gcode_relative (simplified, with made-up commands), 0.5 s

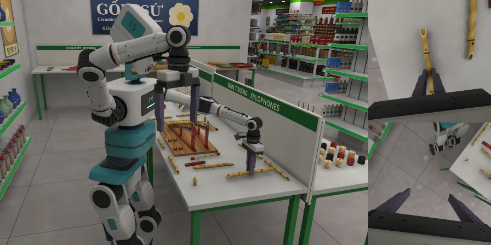R 420 -429 448, 0 0 -100, 50 87 0, 128. L 629 146 27, 0 0 -100, -58 82 0, 17. Base. Camera 688 -1266 739, -27 91 -31, 96 29 2

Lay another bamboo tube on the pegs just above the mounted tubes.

T2 G91 G1 X-35.5 Y34.0 Z103.0 A0.2 B0.1 C-0.5 S0.0
